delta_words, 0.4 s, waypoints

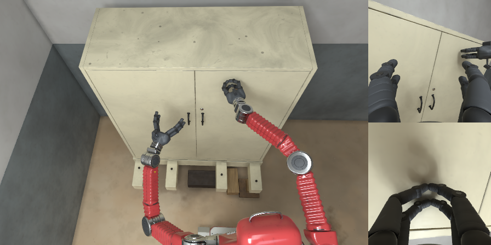R 186 1171 854, -18 28 94, -94 24 -25, 0, tips 18 -9 143, 18 4 143, -18 8 143, -18 -4 141. L -135 1212 674, 39 -9 92, 90 -17 -40, 126, tips 18 74 146, 18 -74 147, -18 -74 146, -18 74 146. Camera 2656, -4 88 47, 100 5 0

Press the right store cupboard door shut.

R right 9 down 1 near 44 tipaway 0 open 126t500429502i500575502m500572503r500421502 L away 1t500501499i500499500m500499500r500501501
